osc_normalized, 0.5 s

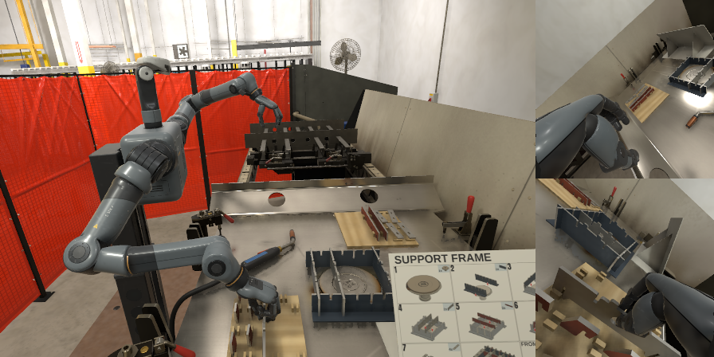R 349 -486 88, 0 0 -100, 99 -17 0, 2, tips 17 37 124, 24 55 125, 6 56 125, -13 40 66. L 515 240 486, 0 -1 -100, -92 39 0, 45, tips 17 -16 123, 26 -78 125, 6 -77 125, -15 -78 121. Base. Camera 281 -1129 714, 14 93 -34, 98 -17 -5

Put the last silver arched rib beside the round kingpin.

[-0.001, -0.008, 0.445, 0.000, 0.000, 0.000, 0.99, 0.011, 0.080, -0.046, 0.000, -0.046, -0.021, 0.000, -0.045, -0.021, 0.000, 0.000, -0.022, 0.000, 0.000, 0.000, 0.000, 0.000, 0.000, 0.07, 0.000, 0.000, 0.000, 0.000, 0.000, 0.000, 0.000, 0.000, 0.000, 0.000, 0.000, 0.000, 0.000, 0.000, 0.000]
